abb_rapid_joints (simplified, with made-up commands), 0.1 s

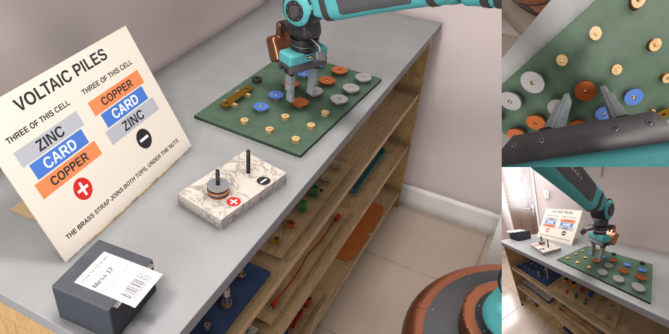R joints -7 7 105 0 67 15, 705 74 47, 0 0 -100, 14 99 0, 55. Camera -182 1039 775, 60 -54 -59, -67 -75 1
MoveAbsJ [-6.5,7.5,105.2,0.0,67.2,14.6], v10, fine, tool0;
g_MoveTo 54.7;

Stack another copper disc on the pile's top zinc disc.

MoveAbsJ [-6.6,7.9,106.1,0.0,65.7,14.7], v80, fine, tool0;
